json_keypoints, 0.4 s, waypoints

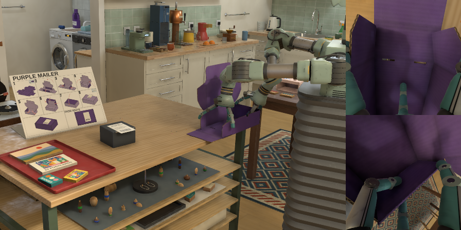R 465 -144 936, 48 -15 -86, 18 -95 27, 63, tips 0 -13 141, 72 42 146, -20 9 149. L 544 65 923, 5 20 -98, 95 29 11, 142, tips 0 107 128, 92 -54 131, -57 -33 148. Base. Camera -52 1967 1587, 39 -87 -30, -91 -42 3
{"right": {"points": [407.4, -126.1, 1039.9, 457.7, -104.8, 925.3, 473.1, -183.3, 947.5], "thumb": [0.0, -12.9, 141.3], "index": [71.8, 42.2, 146.1], "middle": [-20.4, 9.5, 148.6]}, "left": {"points": [538.4, 40.4, 1040.0, 621.3, 88.2, 931.3, 467.0, 41.7, 914.0], "thumb": [0.0, 107.4, 127.7], "index": [92.0, -54.1, 130.9], "middle": [-56.6, -32.9, 148.4]}, "base": [0.0, 0.0, 0.000]}

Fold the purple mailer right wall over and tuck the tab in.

{"right": {"points": [408.9, -127.2, 1034.4, 460.0, -114.5, 921.8, 471.8, -175.8, 938.8], "thumb": [0.0, -12.1, 141.0], "index": [64.0, 38.6, 149.8], "middle": [-16.5, 8.8, 147.5]}, "left": {"points": [536.7, 38.9, 1021.3, 619.7, 93.8, 916.1, 465.5, 48.0, 895.5], "thumb": [0.0, 107.0, 128.3], "index": [98.8, -58.0, 123.7], "middle": [-52.0, -29.1, 150.7]}, "base": [0.0, -0.1, 0.000]}
